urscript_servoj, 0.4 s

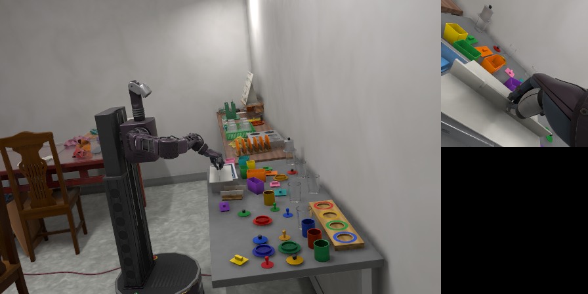R joints 91 49 -100 133 39 -80 87, 469 -107 131, 15 -2 -99, 99 7 15, 0, tips 13 32 104, 21 43 106, 5 44 105, -8 36 47, -18 35 43. Torso joints 617. Base. Camera 767 -2028 752, -14 96 -25, 99 11 -11
servoj([1.5900, 0.8521, -1.7398, 2.3253, 0.6727, -1.3986, 1.5261])
rq_move(255)
set_thumb([0.013, 0.032, 0.104])
set_index([0.021, 0.043, 0.106])
set_middle([0.005, 0.044, 0.105])
set_ring([-0.008, 0.036, 0.047])
set_little([-0.018, 0.035, 0.043])
set_torso([0.617])
set_base([0.000, 0.000, 0.0000])

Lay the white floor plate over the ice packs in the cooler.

servoj([1.7611, 0.4654, -1.9602, 2.2233, 0.7151, -1.4196, 1.8466])
set_thumb([0.015, 0.048, 0.098])
set_index([0.018, 0.036, 0.103])
set_middle([0.005, 0.037, 0.101])
set_ring([-0.008, 0.035, 0.047])
set_base([0.000, 0.000, -0.0001])
